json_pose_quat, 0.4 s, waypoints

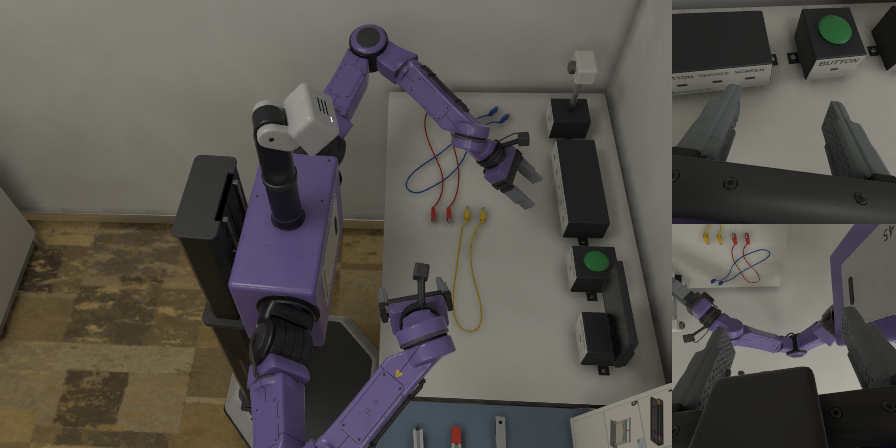R 306 -141 1123, -13 76 -64, -96 -25 -10, 94. L 563 259 928, 74 -19 -64, -25 -97 0, 70. Base. Camera 312 -737 2224, -12 55 -83, 99 13 -6
{"right": {"position": [0.306, -0.141, 1.123], "rotation": [0.294, -0.728, 0.537, 0.309], "gripper": 0.094}, "left": {"position": [0.563, 0.259, 0.928], "rotation": [0.055, 0.899, -0.114, 0.420], "gripper": 0.070}, "base": [0.000, 0.000, 0.000]}

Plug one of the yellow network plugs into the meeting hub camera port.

{"right": {"position": [0.306, -0.142, 1.123], "rotation": [0.295, -0.728, 0.537, 0.309]}, "left": {"position": [0.563, 0.258, 0.928], "rotation": [0.054, 0.899, -0.114, 0.420]}, "base": [0.002, 0.000, 0.091]}
